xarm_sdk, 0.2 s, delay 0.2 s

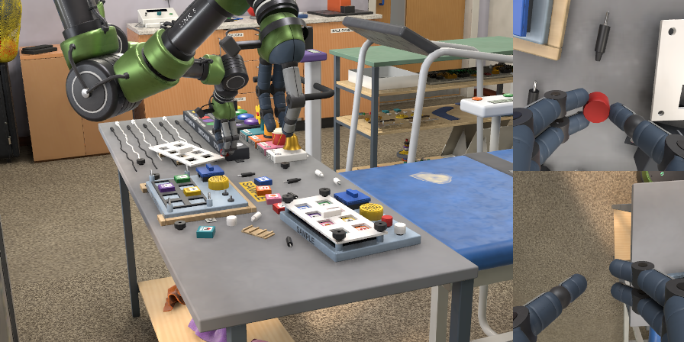R 379 -546 1151, 0 0 -100, -4 100 0, 20, tips 0 -19 145, 12 18 147, -12 18 147. L 530 346 865, 0 0 -100, -18 98 0, 16, tips 0 17 145, 12 -17 146, -12 -15 147. Base. Camera 48 -1457 1387, 29 91 -30, 95 -31 -3
right.set_servo_cartesian([378.7, -546.4, 1151.4, -180.0, 0.2, -177.9])
right.set_gripper_position(135)
right.move_thumb(0.0, -19.0, 145.0)
right.move_index(11.5, 18.1, 146.5)
right.move_middle(-11.5, 18.0, 146.6)
left.set_servo_cartesian([529.6, 346.5, 865.1, 179.9, 0.1, -169.8])
left.set_gripper_position(105)
left.move_thumb(0.0, 16.9, 145.0)
left.move_index(11.5, -17.0, 146.4)
left.move_middle(-11.5, -14.6, 146.9)
base.move(0.0, 0.0, 0.0)

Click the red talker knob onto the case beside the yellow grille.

right.set_servo_cartesian([377.9, -547.4, 1151.2, -180.0, 0.2, -177.9])
right.set_gripper_position(137)
right.move_thumb(0.0, -18.8, 145.2)
right.move_index(11.5, 18.1, 146.4)
right.move_middle(-11.5, 17.7, 146.7)
left.set_servo_cartesian([500.0, 233.4, 887.0, 180.2, 0.3, -195.9])
left.set_gripper_position(4)
left.move_thumb(0.0, 9.8, 142.0)
left.move_index(11.5, -10.8, 144.3)
left.move_middle(-11.5, -7.4, 144.7)
base.move(-0.1, -0.2, 0.0)
